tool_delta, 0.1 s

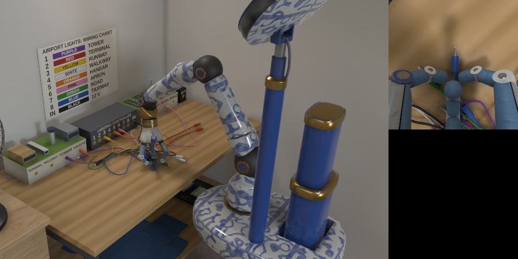R -120 951 1517, 12 95 -29, -93 21 29, 21, tips 0 -18 132, 15 9 132, 18 -10 96. Base. Camera 960, 2 46 89, 100 -4 0

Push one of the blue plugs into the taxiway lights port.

R499501505500500500499t500500500i500501500m500500500 B500500500
